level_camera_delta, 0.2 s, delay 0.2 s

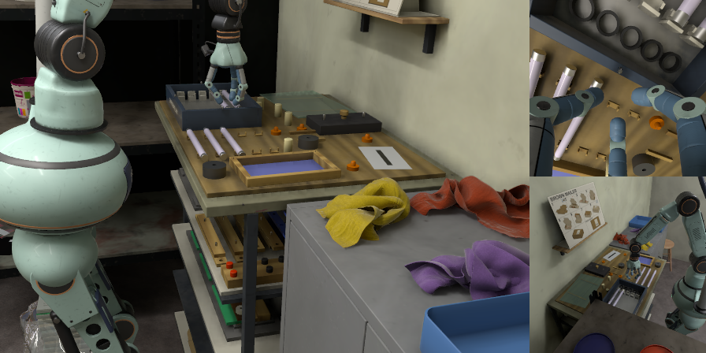R -81 391 1540, 3 100 2, 96 -3 28, 33, tips 0 -25 146, 21 13 146, -21 12 146. Base. Camera 495, 1 37 93, 100 -3 0

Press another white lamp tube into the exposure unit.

R515504404498500502501t500499501i500500500m500500500 B500500500
